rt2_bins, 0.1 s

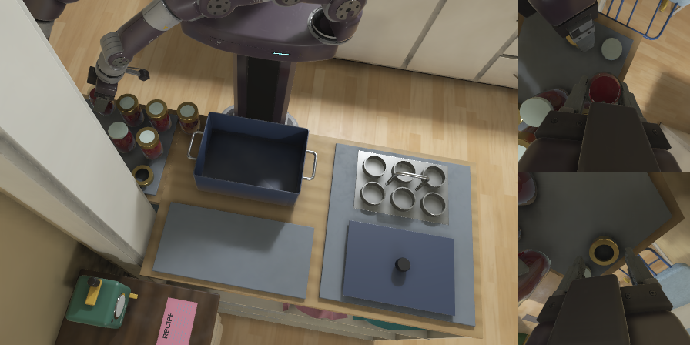R 407 -498 55, 0 0 -100, 80 -60 -1, 75. L 312 -408 93, 10 -43 -90, -98 -22 0, 57. Base. Camera 869 96 1080, -39 -3 -92, -18 98 4

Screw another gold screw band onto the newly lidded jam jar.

0 128 128 128 128 128 128 52 128 128 128 128 128 128 125 128 128 128
